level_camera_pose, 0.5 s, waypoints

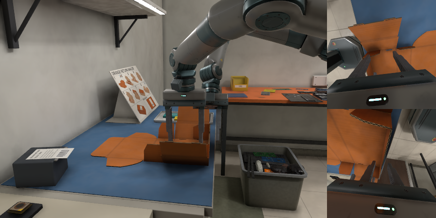R 157 315 879, -10 82 -56, 98 0 -18, 45. L 66 292 795, 2 100 0, -98 2 19, 86. Base. Camera 374, 0 23 97, 100 2 0
R539579470490582444598500482045 L516573449502600500402502519086 B500500500

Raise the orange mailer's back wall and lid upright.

R539579470489582443598500482036 L516575449500600501402500519085
